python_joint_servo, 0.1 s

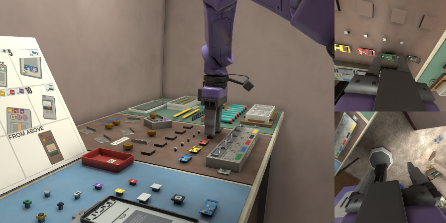R joints 151 68 69 122 1 -139 109, 338 -257 308, 0 0 -100, 0 -100 0, 94. L joints 119 -1 36 74 -19 -66 94, 563 40 28, 0 0 -100, 55 -83 0, 45. Torso joints 687. Base. Camera -70 591 252, 83 -52 -21, -52 -85 3
right.servo_j([2.632, 1.181, 1.205, 2.126, 0.025, -2.425, 1.910])
right.gripper.move(0.094)
left.servo_j([2.082, -0.010, 0.627, 1.293, -0.339, -1.157, 1.646])
left.gripper.move(0.045)
torso.move(0.687)
base.move(0.000, 0.000, 0.000)

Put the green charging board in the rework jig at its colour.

left.servo_j([2.172, 0.027, 0.636, 1.382, -0.316, -1.175, 1.661])
left.gripper.move(0.041)
